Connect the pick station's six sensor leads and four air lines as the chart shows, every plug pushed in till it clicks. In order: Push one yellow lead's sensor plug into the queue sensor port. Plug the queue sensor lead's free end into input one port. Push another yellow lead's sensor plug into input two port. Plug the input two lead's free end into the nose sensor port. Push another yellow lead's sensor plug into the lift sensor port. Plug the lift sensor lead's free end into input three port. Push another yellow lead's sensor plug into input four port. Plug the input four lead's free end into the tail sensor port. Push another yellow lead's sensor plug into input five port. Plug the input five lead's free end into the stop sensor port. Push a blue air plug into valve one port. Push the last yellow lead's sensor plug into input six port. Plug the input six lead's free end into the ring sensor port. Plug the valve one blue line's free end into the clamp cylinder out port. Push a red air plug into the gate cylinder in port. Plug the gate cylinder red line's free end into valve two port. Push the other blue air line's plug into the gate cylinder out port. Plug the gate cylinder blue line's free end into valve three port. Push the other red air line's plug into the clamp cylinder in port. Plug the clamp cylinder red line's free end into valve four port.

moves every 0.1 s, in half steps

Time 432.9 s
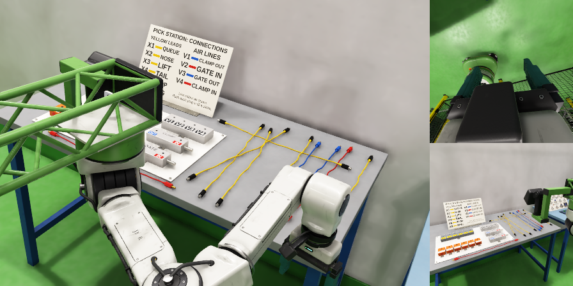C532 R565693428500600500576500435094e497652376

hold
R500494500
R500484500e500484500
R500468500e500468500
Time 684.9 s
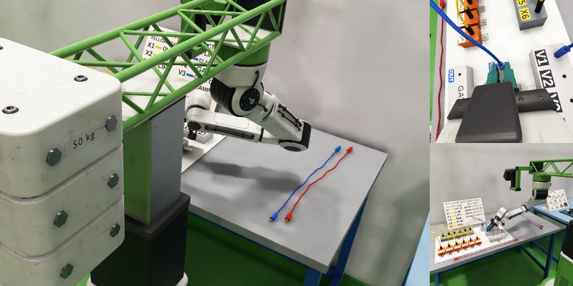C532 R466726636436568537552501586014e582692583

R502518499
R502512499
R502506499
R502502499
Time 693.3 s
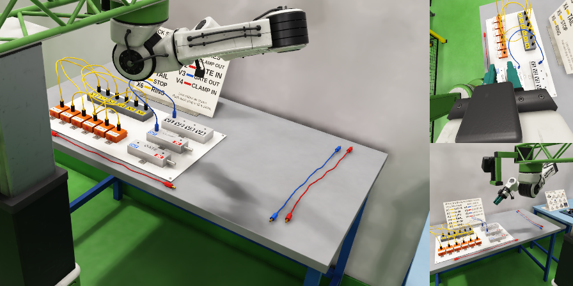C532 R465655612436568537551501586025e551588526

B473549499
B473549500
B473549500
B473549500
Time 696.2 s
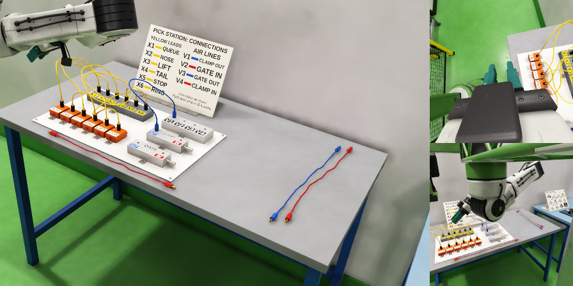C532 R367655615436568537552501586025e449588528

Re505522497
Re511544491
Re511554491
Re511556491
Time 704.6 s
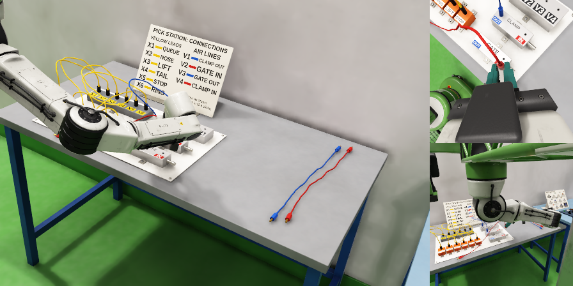C532 R477707591480577560595499532014e435647495

R505532536526520508500
R505540525516514504500
R504540511
R500532504
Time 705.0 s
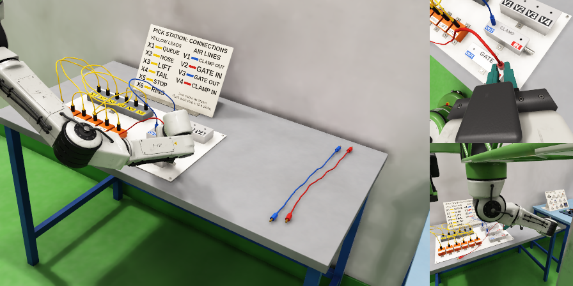C532 R478715596483570569597500523014e430659497

R500518500
R500508500
hold
hold
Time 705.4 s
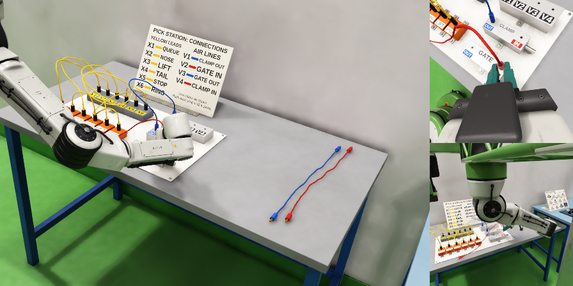C532 R478717596484570569597499524014e430660498

R500500500
hold
hold
hold
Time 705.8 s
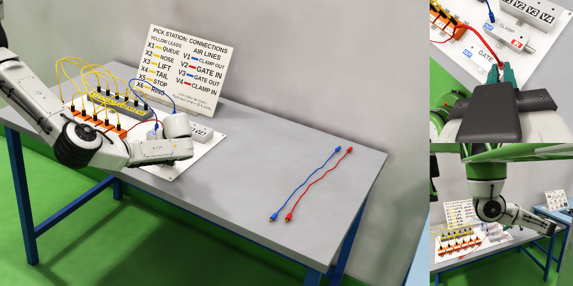C532 R478717596484570569597499524014e430660498

hold
hold
hold
hold
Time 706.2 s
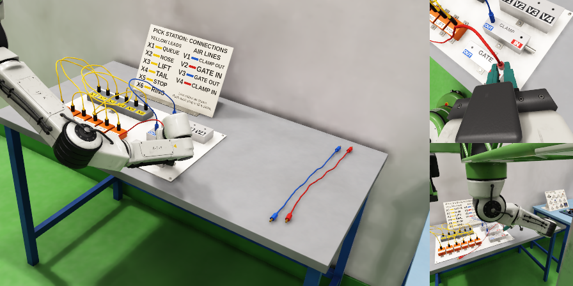C532 R478717596484570569597499524014e430660498

hold
hold
R493500504
R488502507501500502500
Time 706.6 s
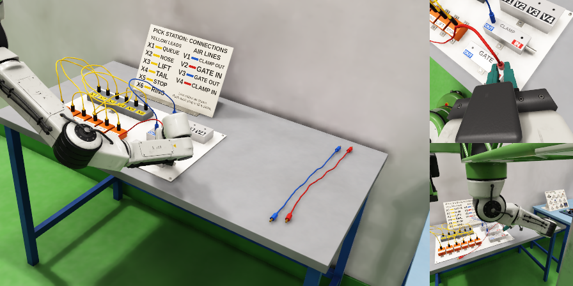C532 R477717596484570569597500524014e430660498

R486504508
R487506510
R492514507
R497522502
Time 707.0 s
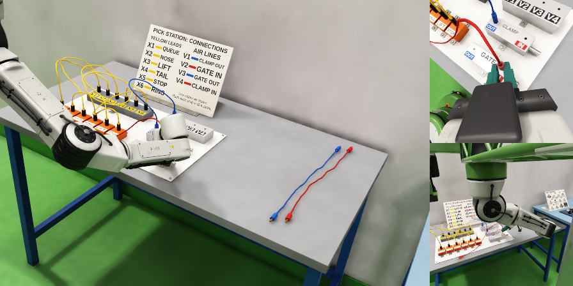C532 R475719598483570570597500524014e429662498

R499520498
R500514500
R500508500
R500508500
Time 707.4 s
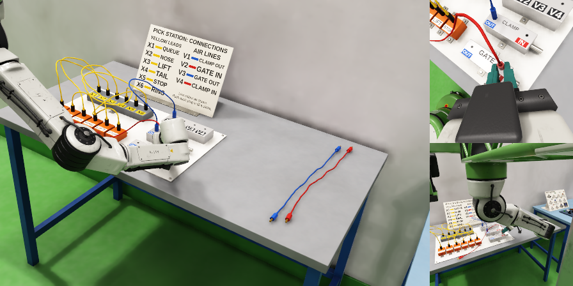C532 R475722598483570570597500524014e428663499

R500508500
R500508500
hold
hold
hold
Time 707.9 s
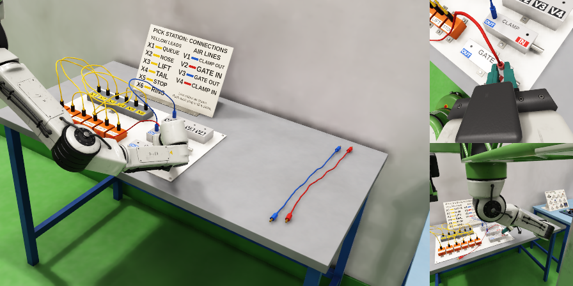C532 R475723598483569570597500524014e428664500

R499512498
R499522498
R501528497
R501528497
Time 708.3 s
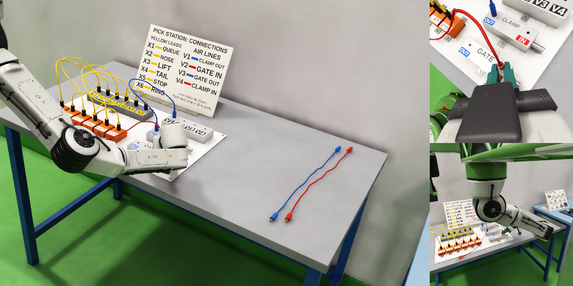C532 R475726598483568571597500524014e427666500

R500524500
hold
R499512498
R499506498
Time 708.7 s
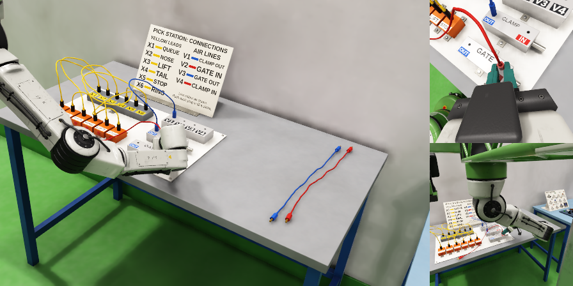C532 R475726598483568571597500524014e427666501

R499502498
R502498499
hold
hold
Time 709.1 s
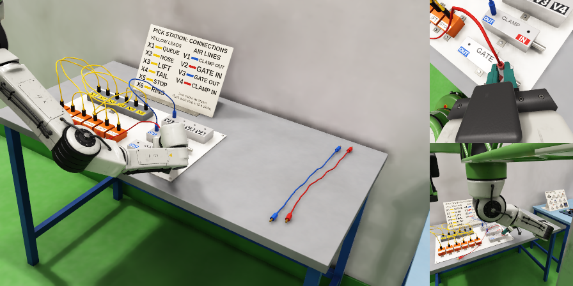C532 R475726598483570570597500524014e428665500

R501498497500502500511
hold
hold
hold
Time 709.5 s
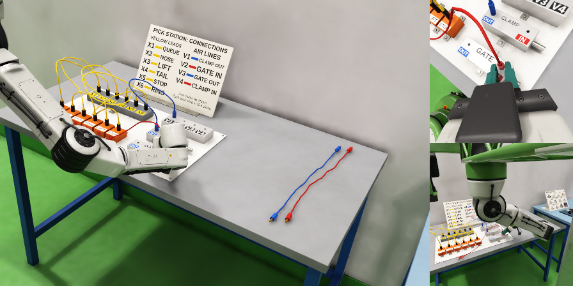C532 R475726598483569570597500523022e427665500

hold
R498500501
hold
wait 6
R500494496
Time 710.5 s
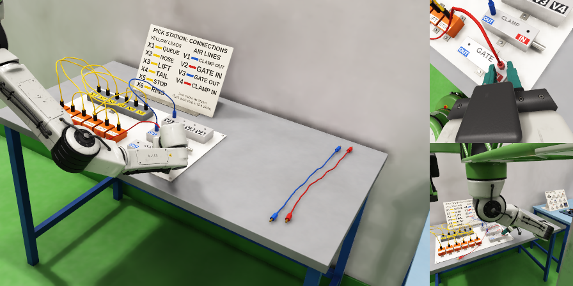C532 R475726598483570570597500523025e427665500

R502486487500498500500
R504472472
R504458459500496500500
R502442443500492500500
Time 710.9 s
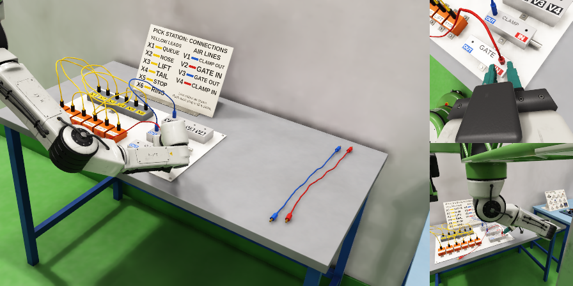C532 R475720592482570569597500524025e427662496

R501430434497490499500
R500428437489490497500
R499432447478490494500e512430465
R498446464469492490500
